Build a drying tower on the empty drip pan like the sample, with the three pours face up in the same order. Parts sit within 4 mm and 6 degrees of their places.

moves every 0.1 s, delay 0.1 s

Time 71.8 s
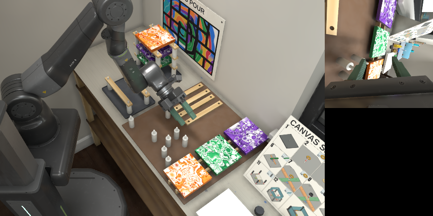C551 R528751431562550439546414477064e467638452

R522516482498513487500
R520516483498512488500
R515513487498509491500
R509508492499506494500
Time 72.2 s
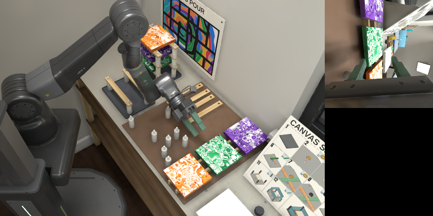C551 R538758423557537426525407473064e476653453

R504503497
R500501499
hold
hold
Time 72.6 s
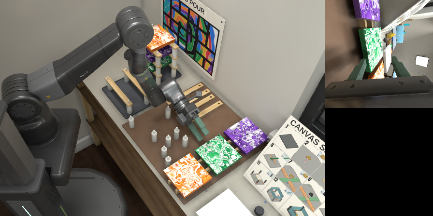C551 R540760422555534424520406472064e477655453

R502508495
R505515489500501499500
R508515485
R510510484500500500500
